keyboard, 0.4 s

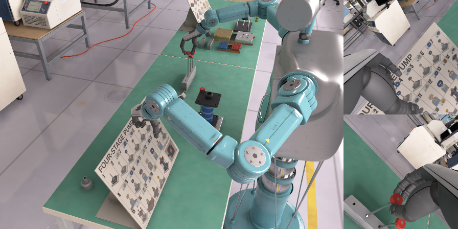R 98 777 1555, 0 100 0, -98 0 22, 17, tips 15 33 124, 24 66 125, 6 63 125. L -81 675 782, 9 99 11, 79 0 -61, 44, tips 15 -6 124, 15 -87 125, 6 -44 74. Base. Camera 1783, 0 62 79, 100 0 0

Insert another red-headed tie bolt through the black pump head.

R> d1 r72 s27 q13 x15 L> x1
